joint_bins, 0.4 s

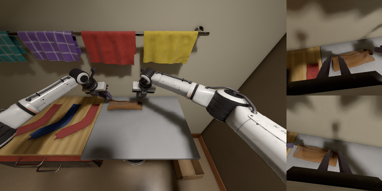R joints 77 6 -82 61 60 -67 54, 650 23 839, 41 17 -89, 8 -98 -15, 30. L joints 62 41 -59 79 63 -70 30, 646 250 840, 42 -17 -89, -6 -99 16, 31. Torso joints 323. Base. Head 0 42. Camera 154 0 1299, 74 0 -67, 0 -100 0

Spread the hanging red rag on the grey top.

131 155 126 191 107 117 164 66 123 159 130 177 124 135 150 61 127 128 128 128 128 128
